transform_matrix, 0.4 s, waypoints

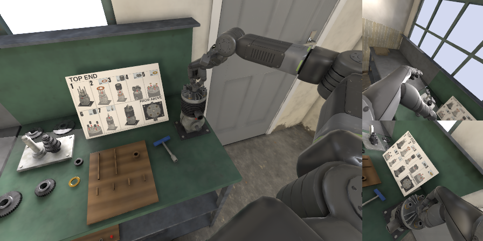R 515 -424 1073, 0 0 -100, 97 25 0, 0, tips 16 42 121, 17 53 122, 7 45 67, -10 41 59, -21 41 54. L 281 352 1432, 71 -55 -43, -63 -78 -3, 96, tips 15 12 123, 21 -106 124, 4 -106 125, -13 -107 122, -28 -104 102. Base. Head -34 45. Camera 58 -44 1471, 58 -39 -71, -55 -83 0
right matrix: -0.252 0.968 -0.004 0.515 0.968 0.252 -0.002 -0.424 -0.001 -0.004 -1.000 1.073; gripper: 0.000; thumb: 0.016 0.042 0.121; index: 0.017 0.053 0.122; middle: 0.007 0.045 0.067; ring: -0.010 0.041 0.059; little: -0.021 0.041 0.054
left matrix: 0.321 -0.625 0.711 0.281 -0.295 -0.780 -0.553 0.352 0.900 -0.032 -0.435 1.432; gripper: 0.096; thumb: 0.015 0.012 0.123; index: 0.021 -0.106 0.124; middle: 0.004 -0.106 0.125; ring: -0.013 -0.107 0.122; little: -0.028 -0.104 0.102
base: 0.000 0.000 0.000
head: -0.587 0.791

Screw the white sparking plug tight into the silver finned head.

right matrix: -0.250 0.968 -0.007 0.516 0.968 0.250 0.000 -0.428 0.002 -0.007 -1.000 1.072; gripper: 0.011; thumb: 0.015 0.030 0.125; index: 0.015 0.068 0.126; middle: 0.006 0.043 0.075; ring: -0.010 0.040 0.063; little: -0.021 0.040 0.058
left matrix: 0.322 -0.624 0.712 0.280 -0.295 -0.781 -0.551 0.353 0.900 -0.033 -0.435 1.431
base: -0.001 0.001 -0.001
head: -0.586 0.791
